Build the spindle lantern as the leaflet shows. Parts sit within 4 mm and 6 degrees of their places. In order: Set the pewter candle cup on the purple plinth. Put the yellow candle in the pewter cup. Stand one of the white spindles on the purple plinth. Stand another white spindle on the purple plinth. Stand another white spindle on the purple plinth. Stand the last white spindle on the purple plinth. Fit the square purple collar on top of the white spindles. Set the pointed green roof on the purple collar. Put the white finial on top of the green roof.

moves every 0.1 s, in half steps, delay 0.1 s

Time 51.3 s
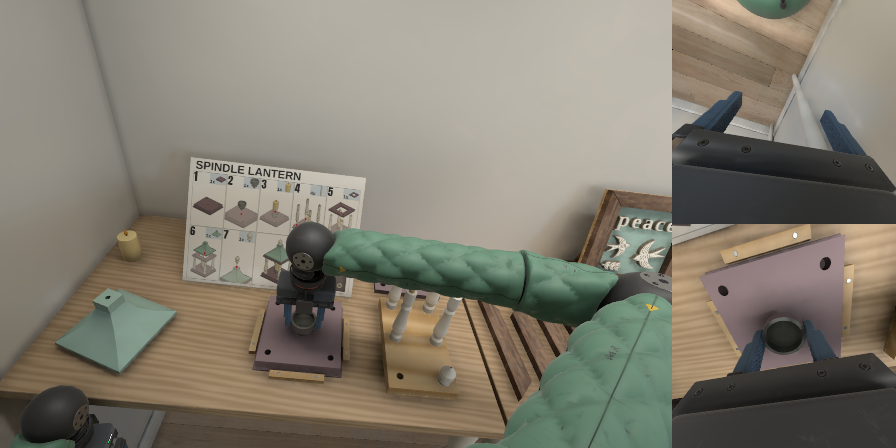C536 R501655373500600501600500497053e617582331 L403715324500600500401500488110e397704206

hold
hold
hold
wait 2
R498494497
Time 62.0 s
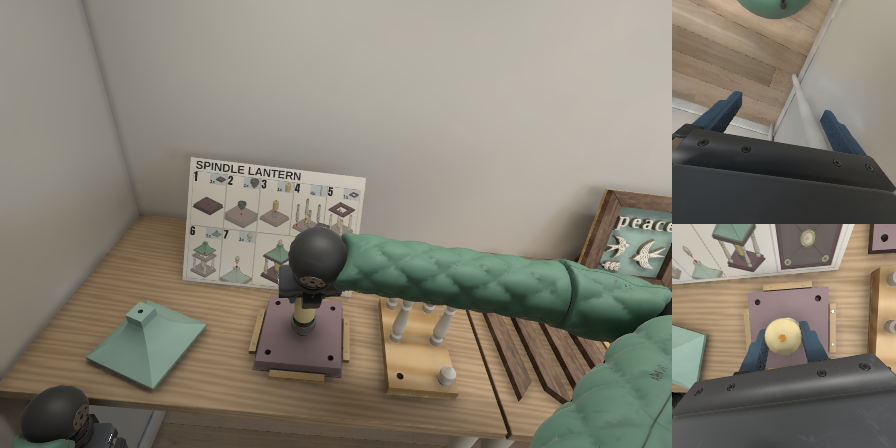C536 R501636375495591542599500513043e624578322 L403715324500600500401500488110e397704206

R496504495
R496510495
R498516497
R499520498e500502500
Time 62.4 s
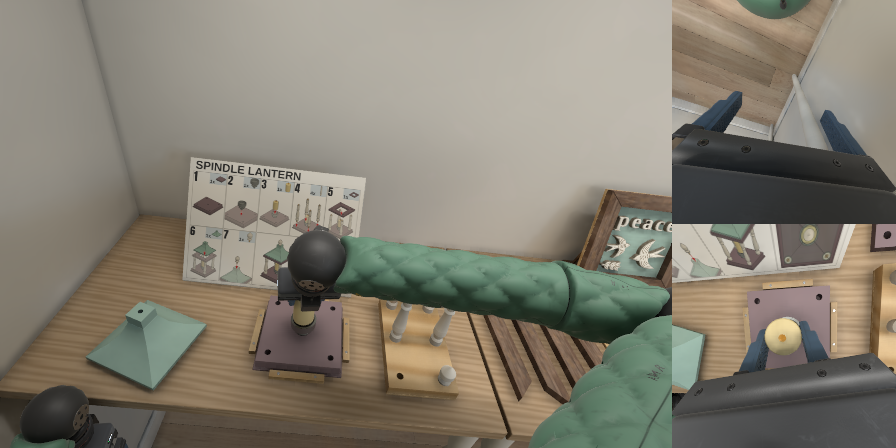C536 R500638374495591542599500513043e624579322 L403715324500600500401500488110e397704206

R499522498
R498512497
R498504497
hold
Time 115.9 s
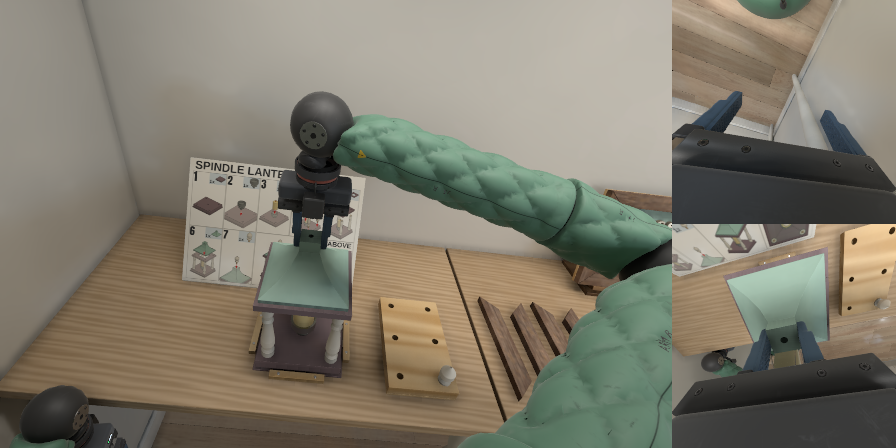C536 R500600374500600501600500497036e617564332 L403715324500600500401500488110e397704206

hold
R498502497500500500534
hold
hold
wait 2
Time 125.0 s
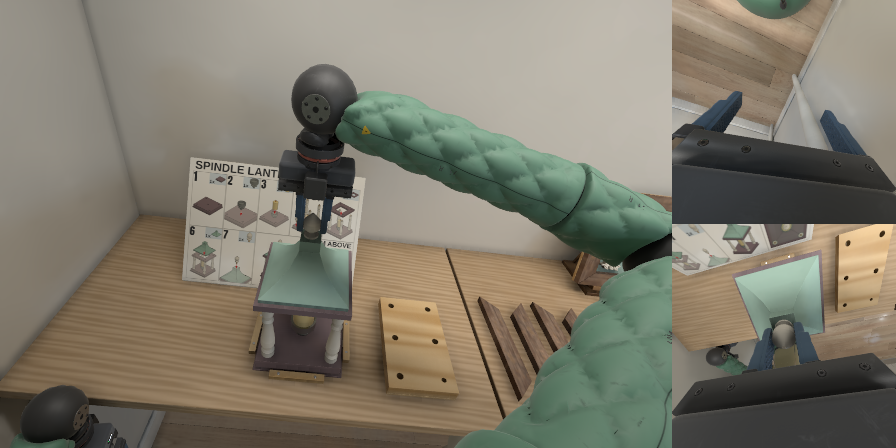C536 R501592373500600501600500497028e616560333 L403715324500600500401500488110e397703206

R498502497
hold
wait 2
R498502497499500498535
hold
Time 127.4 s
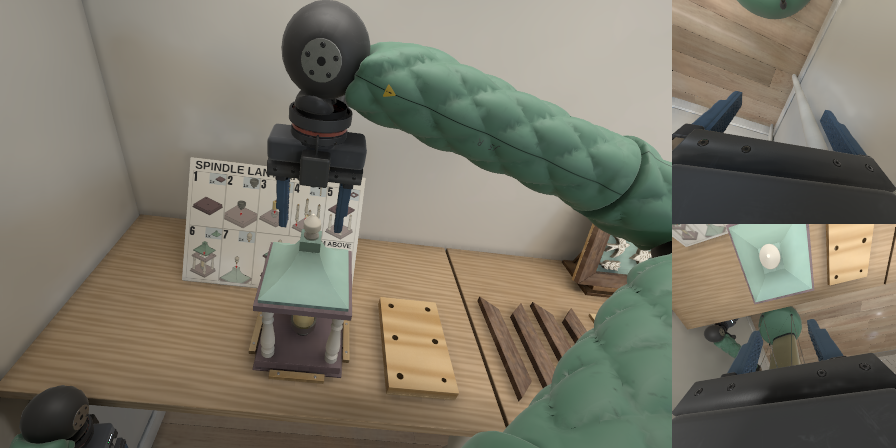C536 R500572350500600501600500497063e617551330 L403715324500600500401500487110e397704206

R497498492
hold
hold
hold
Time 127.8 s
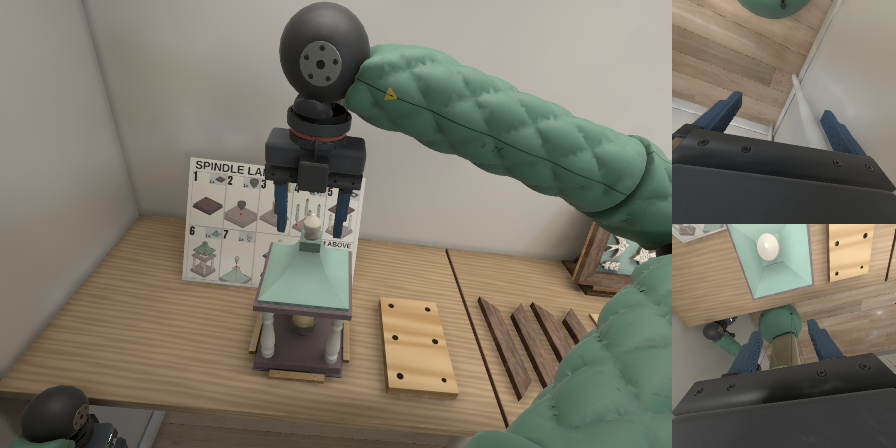C536 R499572348500600500600500497063e618551329 L403715324500600500401500487110e397703206

hold
hold
hold
hold
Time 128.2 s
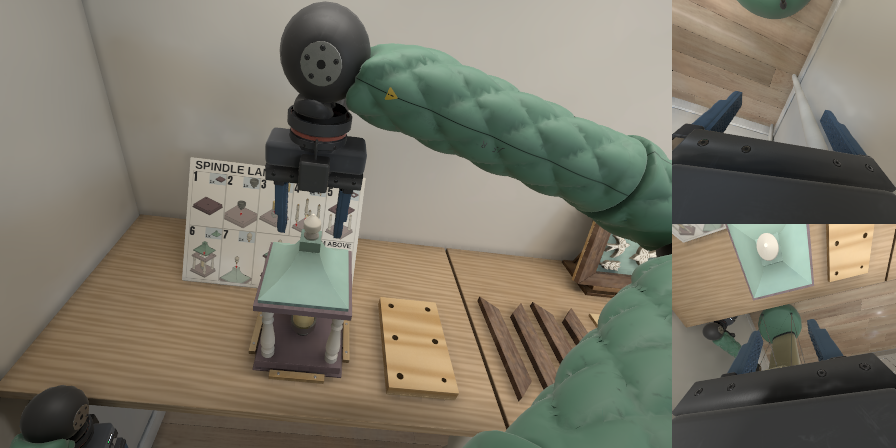C536 R500572348500600500600500497063e618551329 L403715324500600500401500488110e397703206

hold
hold
hold
hold
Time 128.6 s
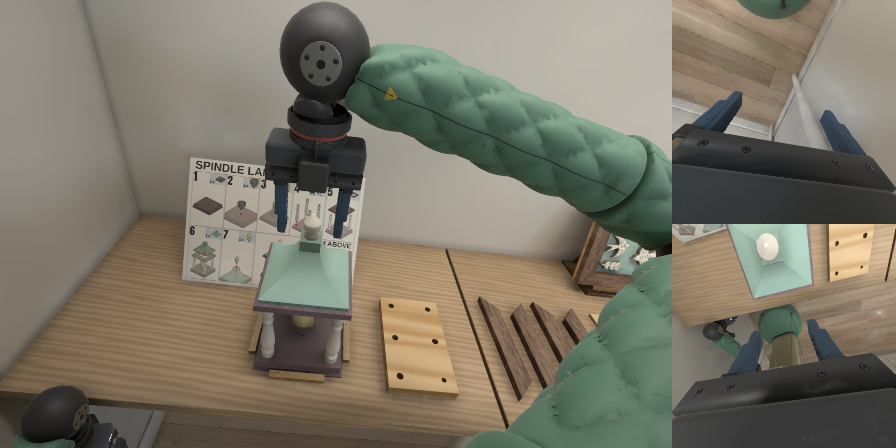C536 R500572348500600500600500497063e618551329 L403715324500600500401500488110e397703206

done
